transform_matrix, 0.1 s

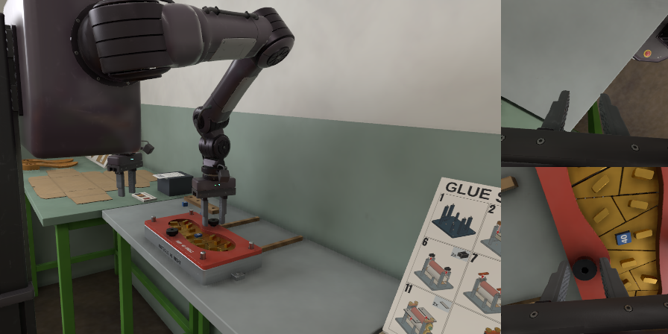R 394 69 64, 0 0 -100, -98 19 0, 38. L 267 391 92, 1 0 -100, -87 -49 -1, 38. Base. Camera -119 -737 399, 61 77 -19, 79 -62 3
right matrix: -0.192 -0.981 -0.003 0.394 -0.981 0.192 -0.002 0.069 0.003 0.003 -1.000 0.064; gripper: 0.038
left matrix: 0.492 -0.871 0.008 0.267 -0.871 -0.492 -0.002 0.391 0.006 -0.006 -1.000 0.092; gripper: 0.038
base: 0.000 0.000 0.000

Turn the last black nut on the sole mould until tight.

right matrix: 0.262 -0.965 -0.003 0.394 -0.965 -0.262 -0.003 0.069 0.002 0.004 -1.000 0.064
left matrix: 0.492 -0.870 0.008 0.267 -0.870 -0.492 -0.002 0.391 0.006 -0.006 -1.000 0.092
